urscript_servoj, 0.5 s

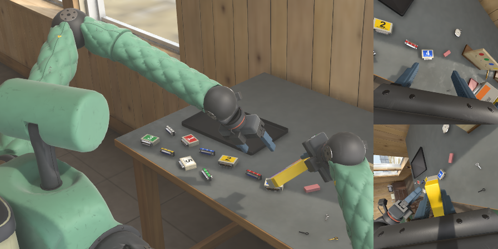R joints 45 44 -24 125 -98 78 68, 699 -159 208, 37 71 -60, 0 -65 -76, 25. L joints 119 35 -113 123 72 -62 -67, 714 24 175, 53 -15 -83, 22 -92 31, 78. Torso joints 526. Camera -425 -946 1080, 59 65 -48, 71 -70 -7
servoj([0.7883, 0.7711, -0.4212, 2.1743, -1.7168, 1.3597, 1.1938]) # right
rq_move(196) # right
servoj([2.0737, 0.6144, -1.9676, 2.1518, 1.2617, -1.0904, -1.1776]) # left
rq_move(74) # left
set_torso([0.526])

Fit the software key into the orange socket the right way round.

servoj([0.7620, 0.8463, -0.3823, 2.2344, -1.7932, 1.3463, 1.1821]) # right
rq_move(255) # right
servoj([2.0052, 0.4518, -2.0415, 1.9135, 1.4647, -1.2593, -1.1937]) # left
set_torso([0.527])
